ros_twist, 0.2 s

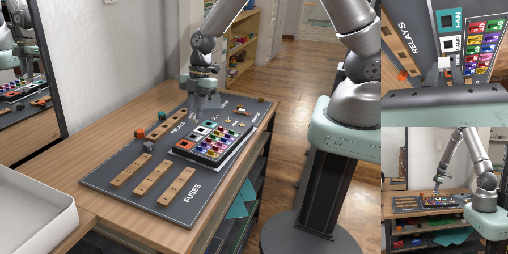R 213 -444 101, 25 0 -97, 10 99 3, 24. Base. Camera 948 -71 521, -77 -41 -49, -47 88 0

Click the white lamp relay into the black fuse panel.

twist: {linear: {x: -0.059, y: 0.047, z: -0.004}, angular: {x: -0.13, y: -0.69, z: -0.02}}
gripper: {position: 0.000}
cmd_vel: {linear: {x: 0.000, y: 0.000}, angular: {z: 0.00}}
